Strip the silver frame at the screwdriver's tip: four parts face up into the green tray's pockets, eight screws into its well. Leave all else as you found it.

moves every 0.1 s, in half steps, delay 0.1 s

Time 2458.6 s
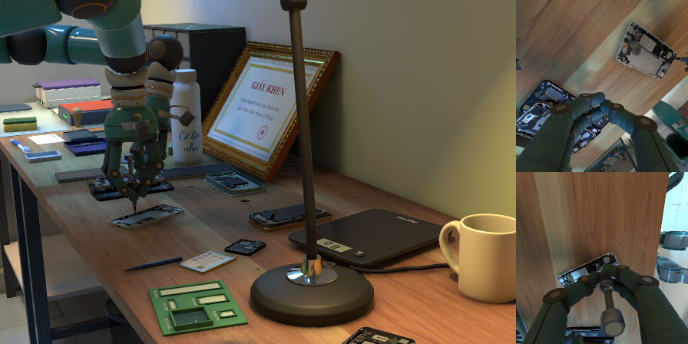C514 R444583545500600500404500471003t500491645i512509646m488513646e445494476 L443583586480595477467471410000t500506645i512496646m488497646e382522619

R497502496500604500500
R498498498500604500500m500478489e496488503
R498498500500602500500e495484507
R496500499502602500500
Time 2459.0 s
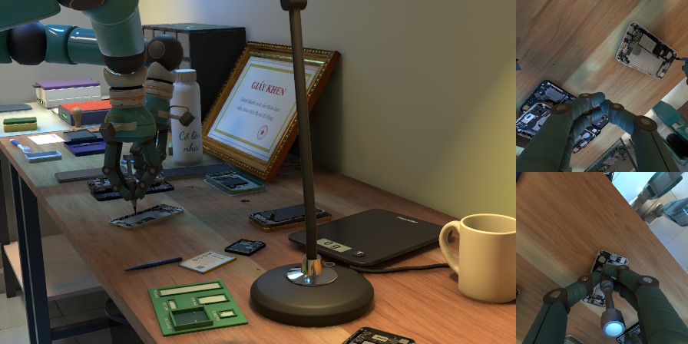C514 R443583544500600500411500545003t500491645i512509646m488513646e444492477 L443583586480595477467471410000t500506645i512496646m488497646e382523619

R496500501502604500500e495484505
R498502500500604502500
R498498502500604502500
R496498503502604500500e493484509
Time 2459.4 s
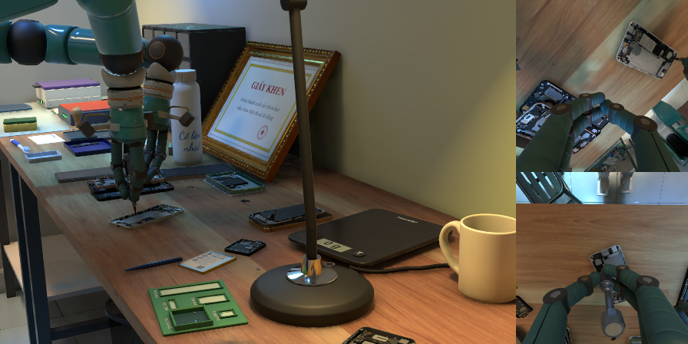C514 R442583544500600500458500591003t500491645i512509646m488513646e443490478 L442583586480595477467471410000t500506645i512496646m488497646e382523619

R496500503500596500500
R498500500500560500500
R500500500500522500500
Rt500518490i500491496m500480490
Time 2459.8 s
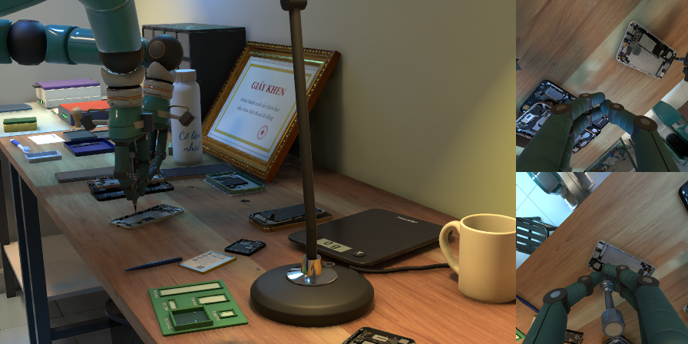C514 R442583545500600500521500598003t500491645i512509646m488513646e442487480 L442583586480595477467471410000t500506645i512496646m488497646e382523619

Rt500514493i500495498m500483493
hold
hold
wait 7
R500500502500544500500e495488507
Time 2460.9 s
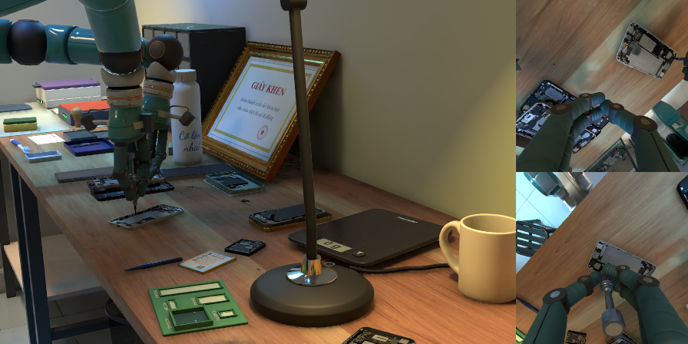C514 R442583545500600500521500598004t500490645i512509646m488513646e442487480 L443583586480595477467471410000t500506645i512496646m488497646e382523619

R500500502502588500500
R499498504502606500500t500515492i500493497m500482492
R499500504500606500500t500518491i500492496m500480491e490482516
R501498504500606500500t500520490i500490496m500479490
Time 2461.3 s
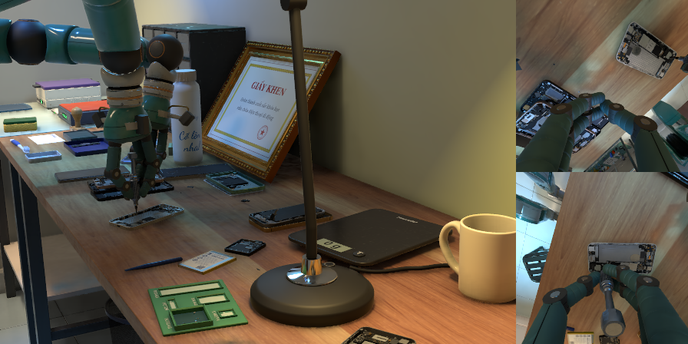C514 R442583545500600500573500568004t500490645i512509646m488513646e441484482 L443583586480595477467471410000t500506645i512496646m488497646e382523619

R501498504502608500500t500521489i500489495m500478489
R502500502502608500500e488480516
R503500504502608500500
R503498504500606500500
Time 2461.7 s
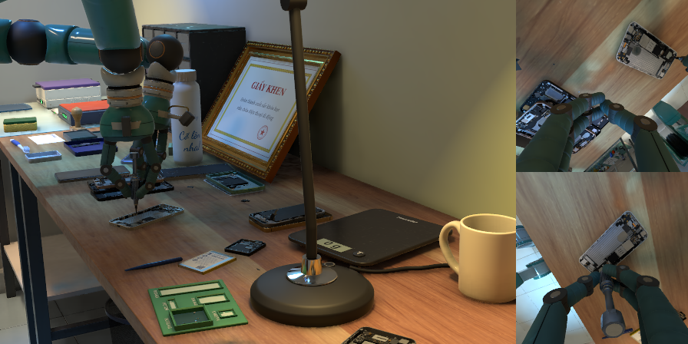C514 R442583546500600500600500496003t500491645i512509646m488513646e438480486 L443583586480595477467471410000t500506645i512496646m488497646e382523619

R504500501500606502500
R504500499502606502500e495492505
R502500500502600500500
R500504498500564500500
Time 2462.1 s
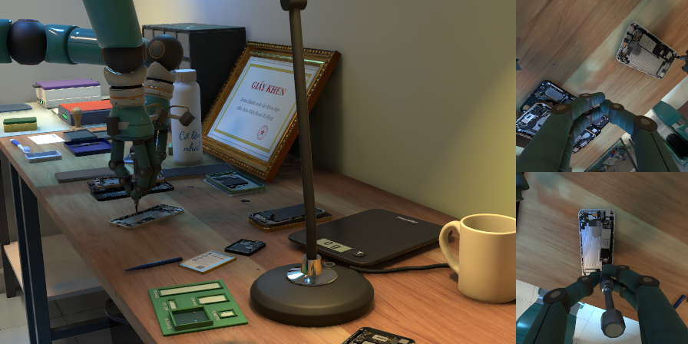C514 R443583546500600500568500427003t500491645i512509646m488513646e437478487 L443583586480595477467471410000t500506645i512496646m488497646e382523619

R498510498
R500512498500504500500t500518490i500491496m500479490
R500510498t500514493i500495498m500483492
R500506500
